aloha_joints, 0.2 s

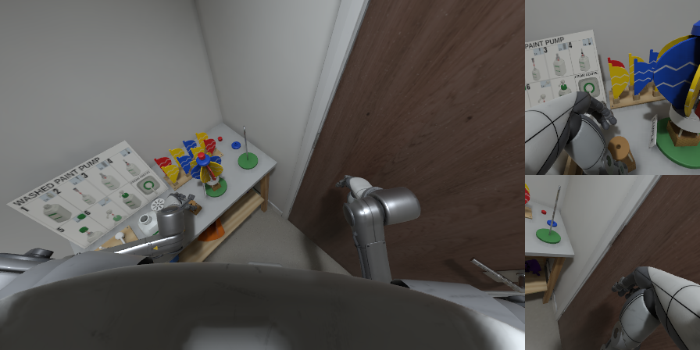R joints -11 14 -15 143 0 -94 18, 409 -264 1020, 0 0 -100, 100 0 0, 104, tips 9 -10 133, 25 112 135, 7 113 135, -11 113 131. L joints -4 56 -57 116 -19 -74 146, 416 367 864, 36 -19 -91, -45 -89 0, 63, tips 12 -11 134, 25 -90 135, 7 -91 135, -11 -43 72. Torso joints 915. Base. Head 5 57. Camera 122 7 1600, 54 4 -84, 8 -100 0
[-0.066, 0.983, -0.997, 2.016, -0.335, -1.285, 2.548, 0.61, 0.012, -0.011, 0.134, 0.025, -0.090, 0.135, 0.007, -0.091, 0.135, -0.011, -0.043, 0.072, -0.184, 0.237, -0.268, 2.496, -0.005, -1.639, 0.312, 1.00, 0.009, -0.010, 0.133, 0.025, 0.112, 0.135, 0.007, 0.113, 0.135, -0.011, 0.113, 0.131, 0.915, 0.000, 0.000, 0.000, 0.079, 1.001]

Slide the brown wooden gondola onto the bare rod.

[-0.067, 0.954, -1.001, 1.952, -0.356, -1.247, 2.560, 0.61, 0.012, -0.011, 0.134, 0.026, -0.091, 0.135, 0.006, -0.091, 0.135, -0.011, -0.043, 0.071, -0.183, 0.237, -0.268, 2.496, -0.005, -1.639, 0.312, 1.00, 0.009, -0.010, 0.133, 0.025, 0.112, 0.135, 0.007, 0.113, 0.135, -0.011, 0.113, 0.131, 0.915, 0.000, 0.000, 0.000, 0.079, 1.001]
